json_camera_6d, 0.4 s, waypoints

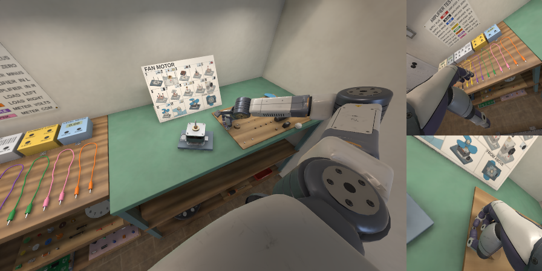R 125 -50 769, 0 69 72, -22 -71 67, 0, tips 18 35 106, 19 56 107, 6 44 66, -10 40 59, -21 40 54. L -518 190 130, 0 69 73, 59 59 -55, 96, tips 15 12 123, 21 -106 124, 4 -106 125, -13 -107 122, -28 -104 102. Base. Camera 529, 0 -69 -73
{"right": {"position": [0.125, -0.050, 0.769], "rotation": [-0.975, 0.160, -0.155, -0.223, -0.707, 0.671], "gripper": 0.000, "thumb": [0.018, 0.035, 0.106], "index": [0.019, 0.056, 0.107], "middle": [0.006, 0.044, 0.066], "ring": [-0.010, 0.040, 0.059], "little": [-0.021, 0.040, 0.054]}, "left": {"position": [-0.518, 0.190, 0.130], "rotation": [0.807, -0.430, 0.404, 0.590, 0.587, -0.554], "gripper": 0.096, "thumb": [0.015, 0.012, 0.123], "index": [0.021, -0.106, 0.124], "middle": [0.004, -0.106, 0.125], "ring": [-0.013, -0.107, 0.122], "little": [-0.028, -0.104, 0.102]}, "base": [0.000, 0.000, 0.000]}

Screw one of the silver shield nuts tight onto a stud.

{"right": {"position": [0.124, -0.063, 0.756], "rotation": [-0.967, 0.185, -0.177, -0.256, -0.706, 0.661], "gripper": 0.000, "thumb": [0.018, 0.037, 0.105], "index": [0.019, 0.052, 0.105], "middle": [0.006, 0.044, 0.065], "ring": [-0.011, 0.042, 0.057], "little": [-0.021, 0.042, 0.052]}, "left": {"position": [-0.518, 0.190, 0.131], "rotation": [0.807, -0.430, 0.405, 0.590, 0.587, -0.554], "gripper": 0.096, "thumb": [0.015, 0.012, 0.123], "index": [0.021, -0.106, 0.124], "middle": [0.004, -0.106, 0.125], "ring": [-0.013, -0.107, 0.122], "little": [-0.028, -0.104, 0.102]}, "base": [0.000, 0.000, 0.000]}
